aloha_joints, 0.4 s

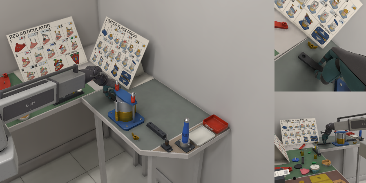R joints -21 78 157 -14 -43 24, 744 243 862, 0 0 -100, 100 7 0, 2, tips 16 32 121, 16 65 122, 7 32 72, -8 29 66, -17 31 57. Torso joints 695. Base. Camera -47 -1183 2029, 46 68 -57, 83 -56 -1
[-0.358, 1.362, 0.157, -0.249, -0.748, 0.416, 0.02, 0.016, 0.032, 0.121, 0.016, 0.065, 0.122, 0.007, 0.032, 0.072, -0.008, 0.029, 0.066, -0.017, 0.031, 0.057, 0.695, 0.000, 0.000, 0.000]

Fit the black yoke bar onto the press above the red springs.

[-0.357, 1.475, 0.145, -0.224, -0.856, 0.378, 0.00, 0.017, 0.046, 0.116, 0.018, 0.049, 0.119, 0.007, 0.032, 0.069, -0.008, 0.029, 0.063, -0.017, 0.031, 0.057, 0.695, 0.000, 0.000, 0.000]
